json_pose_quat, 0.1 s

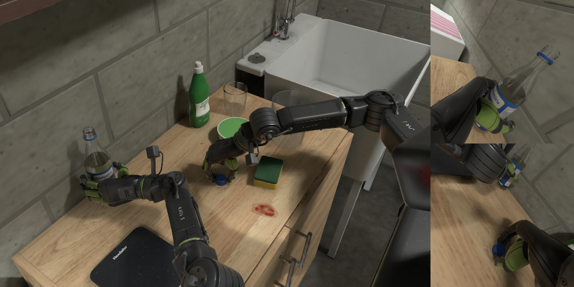R 531 -229 818, 0 -1 -100, 91 42 0, 28, tips 15 24 124, 24 66 125, 7 66 126, -10 41 66, -22 39 60. L 763 -18 880, 93 -27 -26, -29 -96 -1, 69, tips 15 -5 124, 21 -90 126, 4 -88 125, -12 -88 121, -28 -90 109. Camera 126 379 1598, 43 -61 -67, -82 -57 0
{"right": {"position": [0.531, -0.229, 0.818], "rotation": [0.006, 0.537, 0.843, -0.005], "gripper": 0.028, "thumb": [0.015, 0.024, 0.124], "index": [0.024, 0.066, 0.125], "middle": [0.007, 0.066, 0.126], "ring": [-0.010, 0.041, 0.066], "little": [-0.022, 0.039, 0.060]}, "left": {"position": [0.763, -0.018, 0.880], "rotation": [0.084, 0.785, -0.119, 0.602], "gripper": 0.069, "thumb": [0.015, -0.005, 0.124], "index": [0.021, -0.090, 0.126], "middle": [0.004, -0.088, 0.125], "ring": [-0.012, -0.088, 0.121], "little": [-0.028, -0.090, 0.109]}}

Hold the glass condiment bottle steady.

{"right": {"gripper": 0.027, "thumb": [0.015, 0.023, 0.124], "index": [0.024, 0.062, 0.125], "middle": [0.006, 0.066, 0.125], "little": [-0.021, 0.039, 0.059]}, "left": {"gripper": 0.061, "thumb": [0.015, -0.009, 0.124], "index": [0.021, -0.086, 0.126], "middle": [0.004, -0.083, 0.125], "ring": [-0.012, -0.083, 0.122], "little": [-0.028, -0.084, 0.110]}}
